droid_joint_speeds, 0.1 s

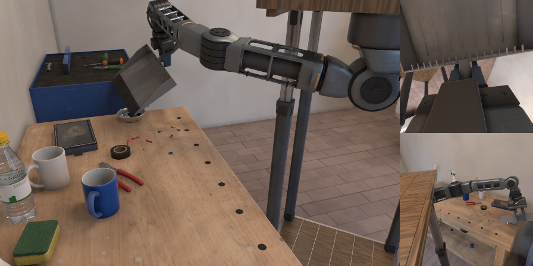R joints 78 97 79 48 81 80 88, 100 -750 1079, -37 -20 -91, -49 -79 37, 26. Torso joints 272. Camera 1210 -7 1401, -79 -42 -44, -47 88 0

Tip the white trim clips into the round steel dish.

[0.00, 0.00, 0.00, 0.00, 0.00, 0.00, 0.00, 1.00, 0.000]
